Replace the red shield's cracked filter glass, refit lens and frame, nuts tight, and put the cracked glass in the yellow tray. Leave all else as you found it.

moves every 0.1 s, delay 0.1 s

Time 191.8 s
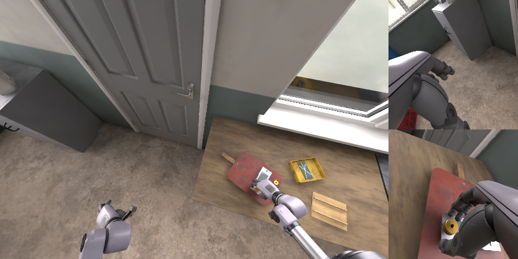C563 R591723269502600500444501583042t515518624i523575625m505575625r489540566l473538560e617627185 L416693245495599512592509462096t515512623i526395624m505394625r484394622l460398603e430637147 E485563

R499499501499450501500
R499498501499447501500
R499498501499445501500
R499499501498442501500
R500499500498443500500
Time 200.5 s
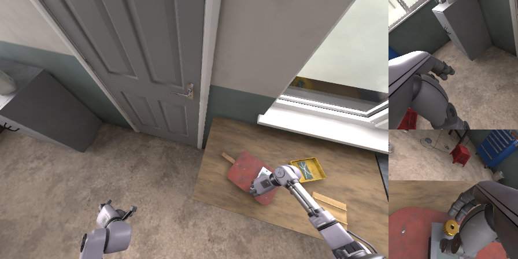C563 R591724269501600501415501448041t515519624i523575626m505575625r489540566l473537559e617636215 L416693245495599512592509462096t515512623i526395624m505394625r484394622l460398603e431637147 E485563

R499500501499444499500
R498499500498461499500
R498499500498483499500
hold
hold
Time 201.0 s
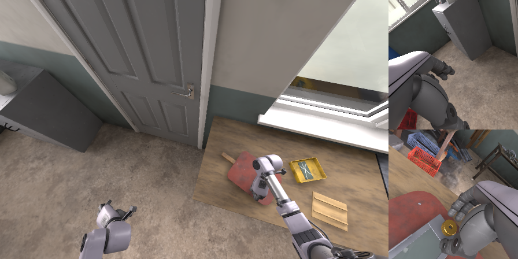C563 R591723269500600500474500403041t515519624i523575626m505575625r489540566l473537559e597648220 L416693245495599512592509462096t515512623i526395624m505394625r484394622l460398603e431637147 E485563

Ri500498499
R500500500501499500500t500504500i499495499m500496500
Rt500507500i499492500m500493500
R501500499500499500500t500510500i499490500m500490500
R500500500500498500500t500510500i499490500m500489500
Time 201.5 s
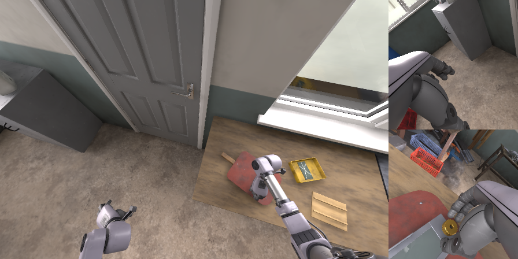C563 R591723269500600501475501403034t515522624i523570625m505572625r489540566l473537559e597648220 L416693245495599512592509462096t515512623i526395624m505394625r484394622l460398603e431637147 E485563

R500500500t500510500i500495500m500490500
R500500500500499500500t500497500i500501500m500495500
R500500500500502500500t501503499i500497499m500499499
R500501500500522500500t501512496i499493498m500496497r500500498l500501498
R501502501500544500500t501517495i499492498m500495497r500500497l500500497
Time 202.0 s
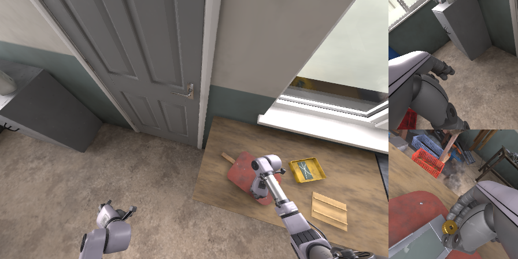C563 R591723269500600500476500403022t515527625i522565625m505563626r489540566l473537559e597648220 L416693245495599512592509462096t515512623i526395624m505394625r484394622l460398603e431637147 E485563

R502502500500554500500i499492498m500495498
R501502499500558501500t503516495i499490497m500493497r500500497l500500498
R500502499501558501500t504517495i499489497m500491497r500500497l500500498
R500502499501558501500t504518494l500500498
R500502499501558501500r500500497l500500498
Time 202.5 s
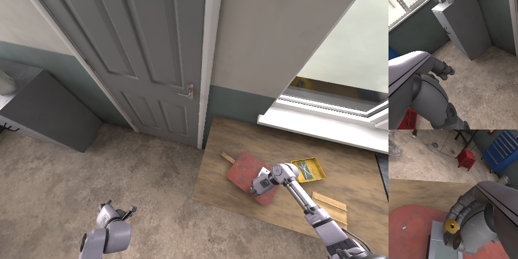C563 R591724269502600500408501460018t514530624i522564625m505562624r489540562l473538556e619635214 L416693245495599512592509462096t515512623i526395624m505394625r484394622l460398603e430637147 E485563

R501502499501557501500t503519494l500501498
R500502499502555501500
R500502499502553500500r500501498l500501498
R500502499501549500500
R500502499501545500500
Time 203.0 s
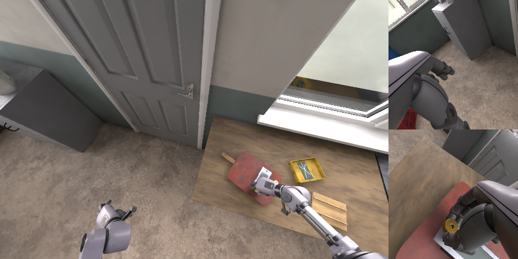C563 R591724269501600499417501556018t514530624i522564625m505561624r489540558l473539553e625625196 L416693245495599512592509462096t515512623i526395624m505394625r484394622l460398603e430637147 E485563

R500502500501542500500r500501499l500501499
R500502500501540499500
R500502499501539499500
R499502499501538499500t503519494i499489496m500493497r500501499
R499502499501541499500
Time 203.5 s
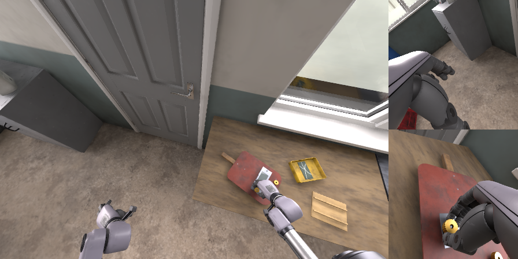C563 R592724269500600499479501598018t514530624i522563625m505561625r488542557l472540551e607631180 L416693245495599512592509462096t515512623i526395624m505394625r484394622l460398603e431637147 E485563

R499502500501543499500
R499502500501547500500
R499502500501552500500
R500502500501555499500
R499502500500557499500
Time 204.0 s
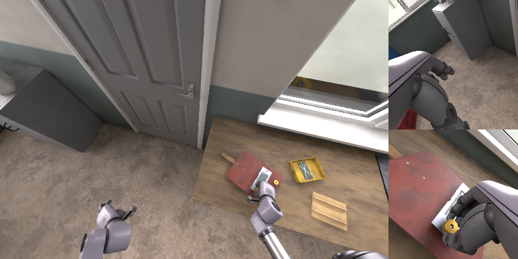C563 R592724269500600500557500582018t514530624i522563625m505561624r488543556l472540551e588639177 L416693245495599512592509462096t515512623i526395624m505394625r484394622l460398603e431637147 E485563

R500502500500558500500
R500502500500559500500
R500501500499558500500
R500501500499558500500
R500500500499557500500
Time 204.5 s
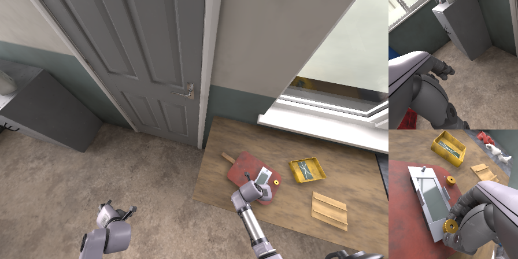C563 R592724269500600501600501492018t514529624i522563625m505561624r488543556l472540551e573649194 L416693245495599512592509462096t515512623i526395624m505394625r484394622l460398603e431637147 E485563

R500499500499558500500
R500499500498546500500
R500499500498526500500
hold
hold
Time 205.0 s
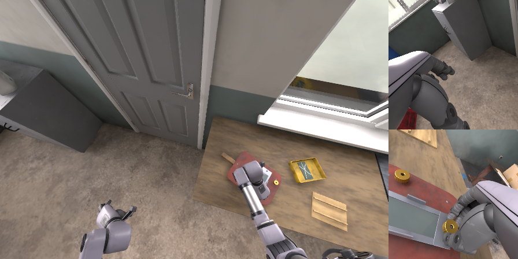C563 R591724269501600501561500421018t514529624i522563625m505561624r488543556l472540551e576653212 L416693245495599512592509462096t515512623i526395624m505394625r484394622l460398603e430637147 E485563

hold
hold
R500499500500501500500t502511497i500494498m500496498
Rt500501500i500499500m500499500
Rt500499500i500501500m500501500
R500499500
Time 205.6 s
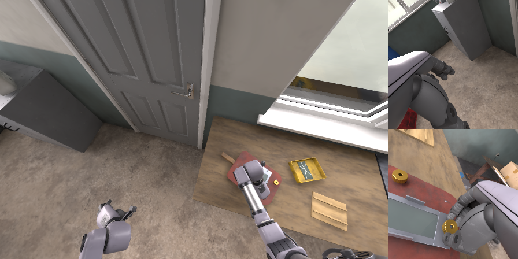C563 R591724269500600500560500420020t514528624i522564625m505562625r488543556l472540551e577653212 L416693245495599512592509462096t515512623i526395624m505394625r484394622l460398603e431637147 E485563

R500499500t500500499i500501500m500501500
R500499500t500499500i500501500m500501500
R500496500t500496500i500504500m500505500
R500493500t501491500i501508500m500510500r500498504l500499504
R500489500500495500500t501492500i501509500m500510500r500499505
R500487500500486500500t501495500r500500506l500499505
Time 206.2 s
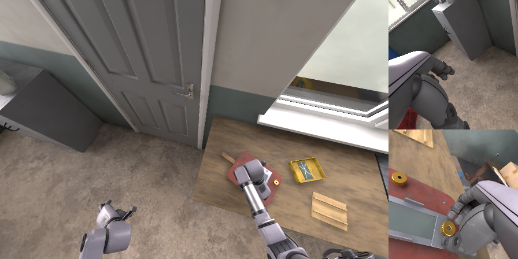C563 R591721269500600500560500420034t515522624i523570625m505570625r488542558l473539553e577653212 L416693245495599512592509462096t515512623i526395624m505394625r484394622l460398603e431637147 E485563

R500491500500469500500r500499506l500499504
R499497500500454500500m500501500l500499504
R499500499500446499500r500498504
R500500499500445499500
R500500500500444499500r500500501l500500501
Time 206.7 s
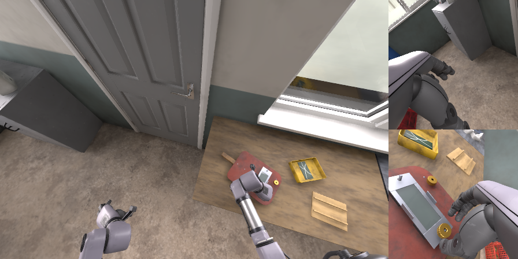C563 R591718269500600500598500479041t515519624i523575625m505574625r489540565l473538559e573651198 L416693245495599512592509462096t515512623i526395624m505394625r484394622l460398603e431637147 E485563

R500500500501445500500
R500500499501445500500
R500500499501445500500
R500500499501443500500
R500500500501444501500
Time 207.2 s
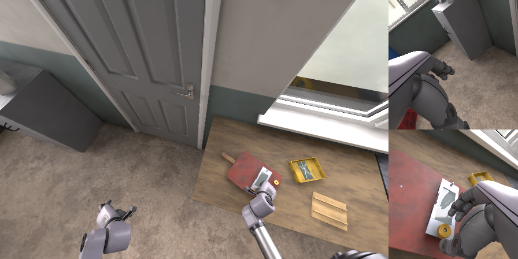C563 R591718269501600499570500571041t515519624i523575625m505574625r489540566l473538560e582641178 L416693245495599512592509462096t515512623i526395624m505394625r484394622l460398603e430637147 E485563

R500500500500445501500
R500500500500446501500
R500499500500451501500
R501499500500454501500
R501500501500456501500
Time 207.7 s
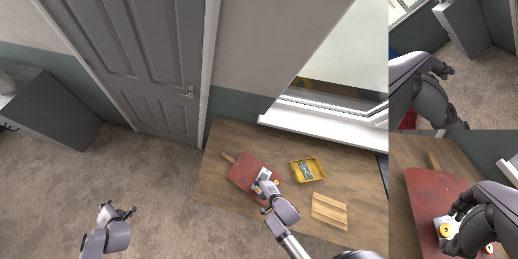C563 R591718269502600500482501598041t515519624i523575625m505574625r489540566l473538560e606630176 L416693245495599512592509462096t515512623i526395624m505394625r484394622l460398603e430637147 E485563

R501500501500458501500
R500499501499458501500
R500500500499455500500
R500499501499452501500
R499499501498448501500
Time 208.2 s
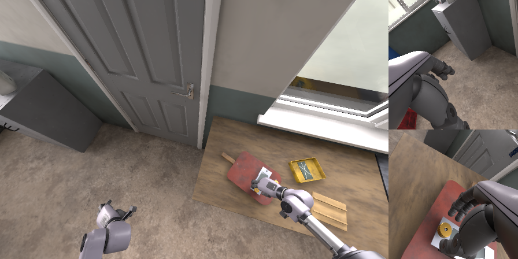C563 R592719269502600501417501555041t515519624i523575625m505574625r489540566l473538560e627621193 L416693245495599512592509462096t515512623i526395624m505394625r484394622l460398603e430637147 E485563

R500498501498447501500
R499499501498445501500
R500499501498444501500
R500500501498444500500
R500500500498444500500
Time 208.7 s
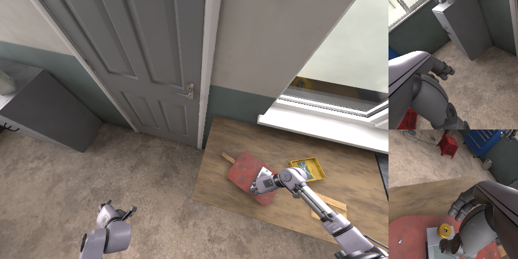C563 R592718269501600501408501461041t515519624i523575625m505574625r489540566l473538560e626628212 L416693245495599512592509462096t515512623i526395624m505394625r484394622l460398603e431637147 E485563

R505497502499454499500
R517493506500470498500
R532492510500481497500
R543493514500483497500
R546498516500482499500
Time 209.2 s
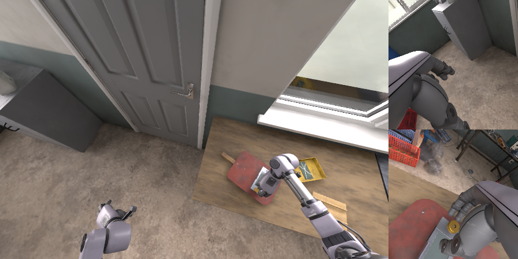C563 R601716272502600502449503414041t515519624i523575625m505574625r489540566l473538560e616638220 L416693245495599512592509462096t515512623i526395624m505394625r484394622l460398603e431637147 E485563

R547503516499482500500
R542507514498483500500
R533511511498486500500
R520510506498491500500
R508505502
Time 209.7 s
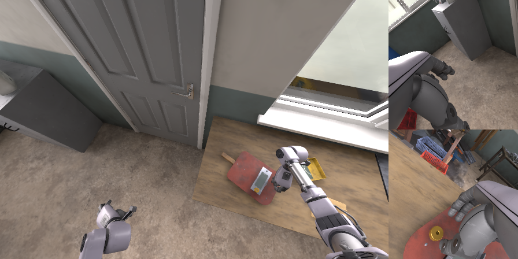C563 R622719280500600500475500403041t515519624i523575625m505574625r489540566l473538560e615637232 L416693245495599512592509462096t515512623i526395624m505394625r484394622l460398603e431637147 E485563

R502502501500499499500
hold
R499500500
R500503500
R501511500
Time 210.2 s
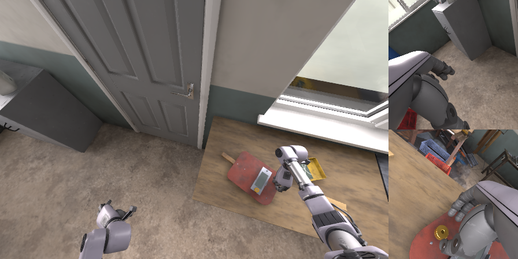C563 R623720280501600500477500403041t515519624i523575625m505574625r489540566l473538560e613638234 L416693245495599512592509462096t515512623i526395624m505394625r484394622l460398603e431637147 E485563

R500515501501499500500
R500515501
R500512500500500500500
R500507500
R500504500
